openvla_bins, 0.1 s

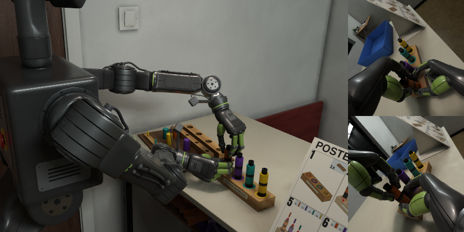R 173 159 1227, 79 8 61, 56 31 -77, 17, tips 14 30 125, 22 62 124, 8 62 124, -10 43 56, -22 42 51. L 178 116 1215, -2 93 36, -68 -28 68, 17, tips 16 -30 124, 24 -60 125, 6 -63 125, -10 -43 56, -22 -42 51. Base. Camera 1405, 2 -93 -36

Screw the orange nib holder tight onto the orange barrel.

128 128 128 128 128 128 5 128 128 128 128 128 128 128 128 128 128 128 128 128 128 128 128 127 127 128 129 128 9 128 134 129 128 126 129 128 125 129 128 128 128 128 128 128 128 128 128
